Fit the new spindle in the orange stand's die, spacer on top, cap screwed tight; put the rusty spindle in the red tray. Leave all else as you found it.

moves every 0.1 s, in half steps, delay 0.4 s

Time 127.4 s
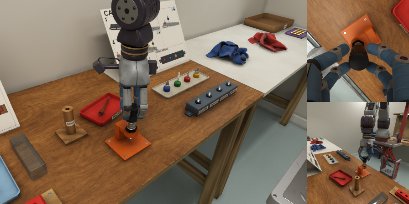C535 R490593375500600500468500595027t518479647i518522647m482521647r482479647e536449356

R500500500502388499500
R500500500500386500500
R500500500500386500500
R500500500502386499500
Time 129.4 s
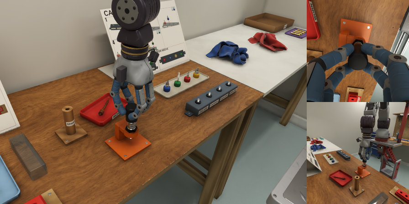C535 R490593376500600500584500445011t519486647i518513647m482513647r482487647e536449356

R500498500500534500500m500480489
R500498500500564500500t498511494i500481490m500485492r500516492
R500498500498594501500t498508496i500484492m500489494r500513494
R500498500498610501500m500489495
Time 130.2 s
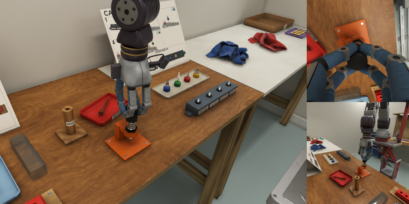C535 R490593375500600500540500408002t520493645i518510646m482507644r482492645e536449356

R502498499498614501500
R502498499498612501500t498511494i500481490m500485492r500516491
R502498499498612501500t498510495i500483492m500488494r500514493
R501498497498614501500t498511494i500481490m500485492r500517491
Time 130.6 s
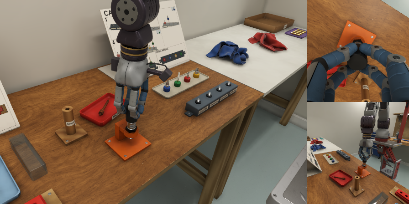C535 R489593376500600500459500409002t520492645i518510646m482507645r482492645e536449356

R501498497498614501500t498512494i500479489m500483491r500519490
R501498497497612499500t498513493i500478488m500482490r500520489
R501498497497612499500
R501498497500614500500
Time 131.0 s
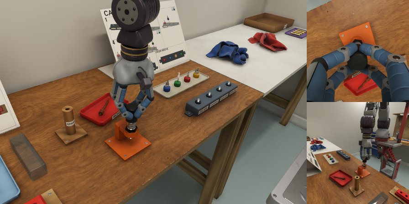C535 R489593376499600500405499468002t520493645i518510646m482507645r482491645e536449356

R500498496500614500500
R498496496498612501500
R498496496498612501500
R498496496498612501500
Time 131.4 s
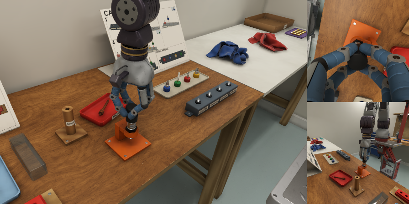C535 R490593376500600500412500548002t520493645i518510646m482507644r482492645e536450356

R498496496499614503500
R496496497499614503500
R496496497498612501500
R497496499498612501500
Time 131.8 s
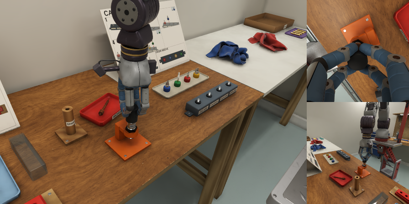C535 R490593376501600500476500597002t520493645i518510646m482507644r482492645e536450356

R497496499501614502500
R497496499501614502500
R497496499499612503500
R497496499498612501500
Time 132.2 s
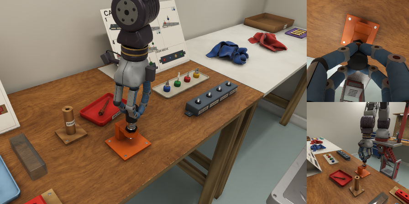C535 R490594376501600500555500584002t520493645i518510646m482507644r482492645e536450356

R497496499498606501500
R497496499500568500500
hold
R498496501501504502500
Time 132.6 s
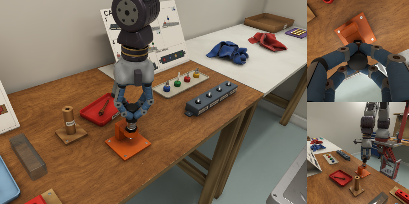C535 R490594375500600500599500517002t520493645i518510646m482507644r482492645e536450356

hold
hold
Rr500519490
R498496501500500500500t499506496i500485492m500489494r500512494
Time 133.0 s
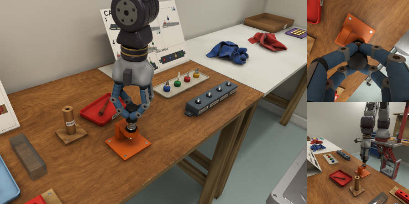C535 R490594375500600500597500476001t520493645i518510646m482507644r482492645e535450356

Rt499495500i500499498m500503500r500498499
R498496501500498500500t499487502i500509501m500513502r500488502
R498496501500494500500t499486502i500511501m500515502r500487502
R500498500500482500500t498487502i500511501m500515502r500487502
R500500500500444500500t499495500i500506500m500508501r500494500
R500500500502408499500t499500500i500502500m500502500r500499500
R500500500503390501500i500499500m500498500
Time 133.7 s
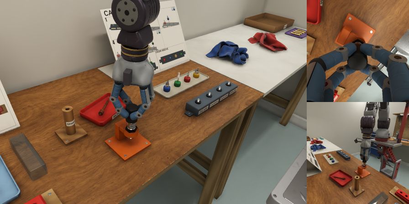C535 R490593375500600500597500476008t520489645i518513646m482510645r482489645e536450356

R502500499500388500500
R500500500500388500500
R500500500502386499500
R500500500502386499500
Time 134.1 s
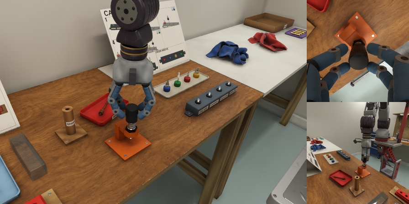C535 R489593376500600500599500514029t518477647i518522646m482523647r482478646e536449356

R500500500500388500500
R500500500500388500500
R500500500502386499500
R500500500502386499500
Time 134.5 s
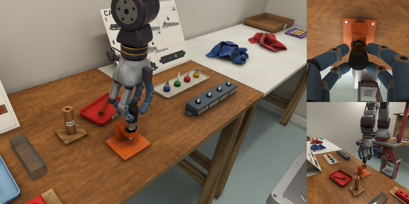C535 R489593376500600500557500582027t518479647i518521647m482521646r482479646e536449356

R500500500500386500500
R500500500500388500500
R500500500500388500500
R500500500502386499500
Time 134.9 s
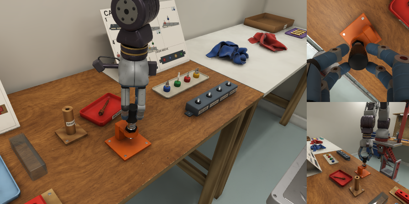C535 R489593376500600500478500597027t518479647i518521647m482521646r482479646e536449356

R500500500502386499500
R499500498500386500500
R500500500500388500500
R500500500502388499500
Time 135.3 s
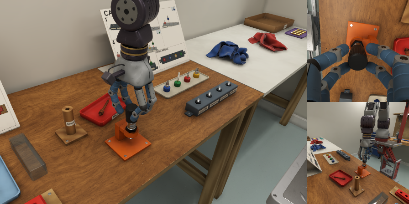C535 R489593375500600500413500550027t518479647i518521647m482521646r482479646e536449356

R500500500502386499500
R500500500500386500500
R500500500500388500500
R500500500502388499500
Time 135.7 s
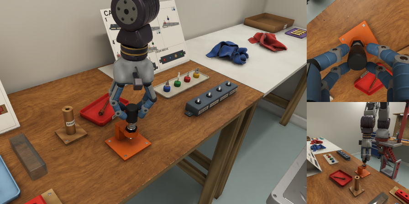C535 R489593375500600500405500469027t518479647i518521647m482521646r482479646e536449356

R500500500502386499500t500502500i500498500m500499500r500501500
R500500500502386499500t500505500i500495500m500495500r500505500
R500500500500386500500
R500500500500386500500t500505500i500495500m500495500r500505500
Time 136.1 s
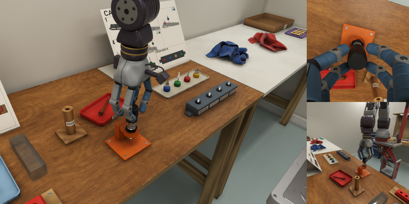C535 R489593375500600500458500409027t518479647i518521647m482521646r482479646e536449356

R500500500500394500500t500505500i500495500m500495500r500505500
R500500500503424501500t500505500i500495500m500495500r500505500
R500500500501458502500t500499500i500495500m500495500r500505500
R500500500500482500500t500498500i500500499m500495500r500505500
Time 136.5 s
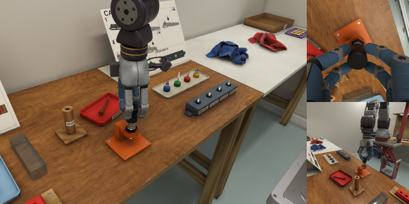C535 R489593375500600500539500408019t518483647i518518647m482518647r482482647e536449356

Rm500495500r500501500
R500500500500504500500t500505499i500493498m500495498r500505498
R500500500500512500500t500512496i500484494m500487494r500514494
R500500500500522500500t500514494i500480492m500483491r500518491
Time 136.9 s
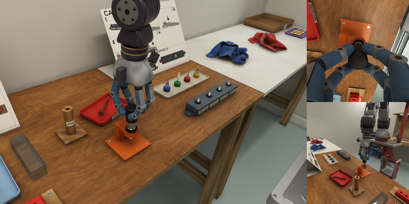C535 R490593376499600500583500444012t518487647i518514647m482513647r482487647e536449356

R500500500500534500500t500512495r500516492
R500500500500564500500r500513494
R500498500498594501500m500488494r500511495
R500498500498610501500
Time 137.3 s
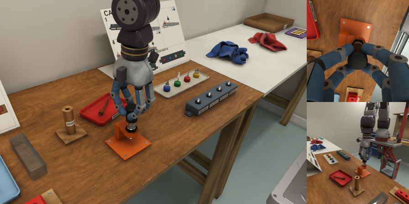C535 R490593375500600500582500443010t519487647i518513646m482510647r482489646e536449356

R500498500498614501500m500489495
R500498500498612501500t499512494i500481491m500488494r500512494
R502500499498612501500t499514494i500479490m500486493r500515493
R502500499498614501500t499513494i500481491m500488494r500512494
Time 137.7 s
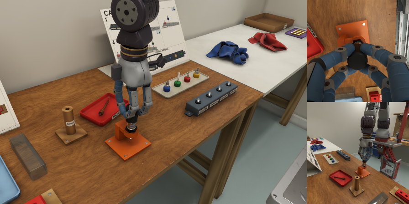C535 R489593375500600500549500413008t519488646i518512646m482507645r482493645e536449356

R502498499498614501500t499514494i500479490m500486493r500514493
R502498499498612501500t499516492i500477488m500484491r500517491
R501498497497612499500t499517492i500476487m500483491r500518491
R501498497497614499500
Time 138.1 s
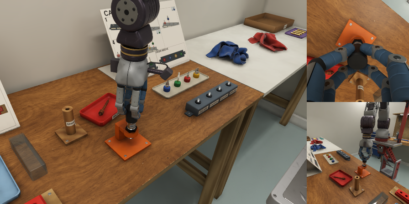C535 R489593376500600500469500405007t519488646i518511646m482507645r482493645e536450356

R501498497500614500500
R501498497500612500500
R500498496498612501500
R498498496498614501500
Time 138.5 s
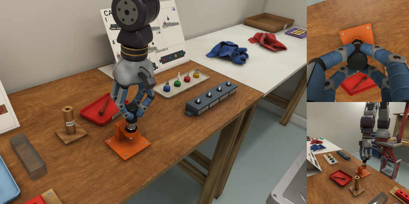C535 R489593376500600500409500458007t519488646i518511646m482507645r482493645e536450356

R498498496498614501500
R498498496500612500500
R498498496501612502500
R496498497499612503500
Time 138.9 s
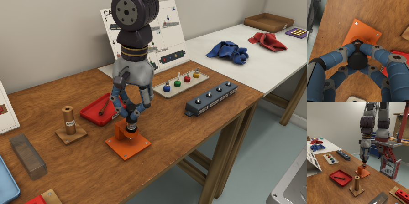C535 R490594376500600500408500538007t519489646i518511646m482507645r482493645e536450356

R496498497498614501500
R496498497498614501500
R497498499501612502500
R497498499501612502500i501475486m501484492r501516492
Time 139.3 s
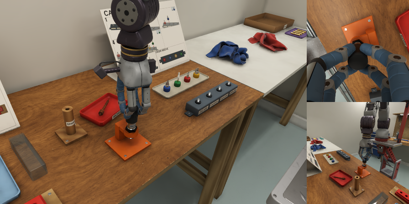C535 R490594376500600500466500594006t519489646i518511646m482507645r482493645e535450356

R497498499498614501500
R497498499498614501500
R497498499498612501500
R497498499500612500500
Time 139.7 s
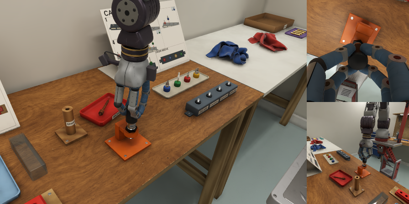C535 R490594376500600500546500589007t519489646i518511646m482507645r482493645e535450356

R498498501500606500500
R498498501500568500500
hold
Rt499514493i501477488m501488495r501512494
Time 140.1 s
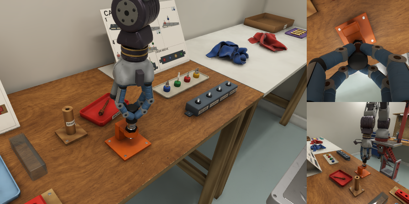C535 R490594375500600500596500527007t519489646i518511646m482507645r482493645e535450356

R500498500501500502500t499515492i501475487m501486493r501514493
Rt499516492i501474486m501484493r501516492
R500498500500500500500m501484492r501516492
Rt499512494i501481490m501492496r501508496
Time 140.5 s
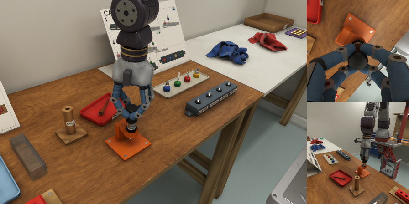C535 R490594375500600500597500477006t519489646i518511646m482507645r482493645e535450356

Ri501481490m501492496r501509496
Ri501480490m501492496r501509496
Ri501480490m501492496r501509496
R498498501i501480490m501492497r501509496
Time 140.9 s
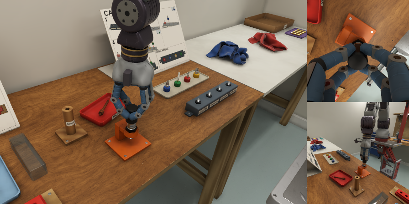C535 R490594375500600500597500476007t519489646i518511646m482507645r482493645e535450356

R498496501
Rt499513494i501479489m501490496r501510496
Rt499514493i501476487m501487494r501512494
Rt499516492i501474486m501485493r501515493
Rt499517491i501473485m501484492r501516492
Rt499509497i501486494m501492497r501508497
Rt500499500i500500501m500501500r500499500
Ri500501500
Rm500501500r500499500
R500498500500496500500t500500499i500500499r500499500
R501498502500492500500t500499500m500501500r500498500
R501498502500466500500t500495500i500503499m500505500r500494500
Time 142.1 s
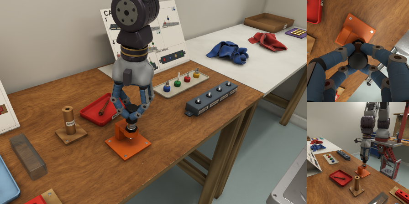C535 R490594375500600500597500476010t519487646i518513647m482508646r482492646e535450356

R501500502500426500500t499491500i500507499m500513500r500487500
R501500502502398499500t499491500i500508499m500515500r500485500
R500500500502388499500t499496500i500505500m500513500r500491501
R499500498500386500500i500501501m500504501r500497501
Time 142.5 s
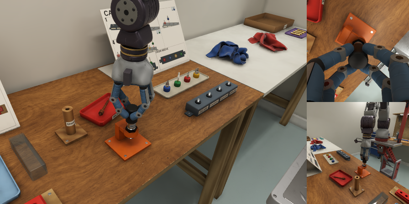C535 R489593375500600500598500482013t519486646i518515647m482509646r482491646e536450356

R500500500500386500500m500499501r500501501
R500500500500386500500t500501500
R500500500502386499500i500499500
R500500500502388499500
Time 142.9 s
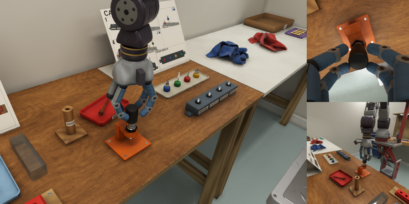C535 R489593376500600500585500552029t518478646i518522646m482524646r482478646e536450356

R502500499500388500500m500499500
R500500500500386500500
R500500500500386500500
R500500500502386499500
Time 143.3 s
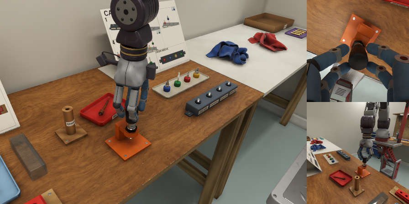C535 R489593376500600500519500598027t518479646i518521647m482522647r482479647e536450356

R500500500502388499500
R500500500500388500500
R500500500500386500500
R500500500500386500500
